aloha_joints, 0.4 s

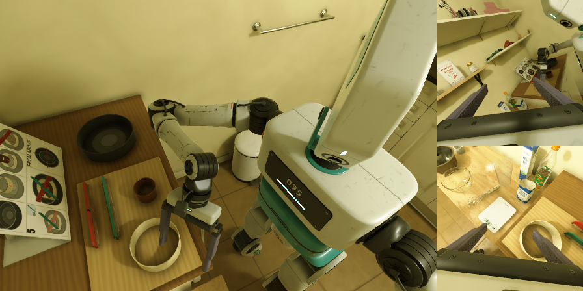R joints 83 39 -69 129 -107 87 59, 426 -57 153, 40 30 -86, 48 -87 -8, 128. L joints 8 58 71 119 -49 90 -33, 287 340 445, 62 -78 -7, -73 -54 -42, 128. Torso joints 379. Base. Camera 474 151 845, -36 -52 -77, -85 53 3
[0.141, 1.016, 1.236, 2.076, -0.851, 1.564, -0.569, 1.00, 1.448, 0.683, -1.197, 2.251, -1.868, 1.524, 1.035, 1.00, 0.379, 0.000, 0.000, 0.000]

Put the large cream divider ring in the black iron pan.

[0.144, 1.032, 1.232, 2.067, -0.848, 1.558, -0.565, 1.00, 1.553, 0.687, -1.368, 2.252, -1.936, 1.531, 1.199, 1.00, 0.373, 0.000, 0.000, 0.000]
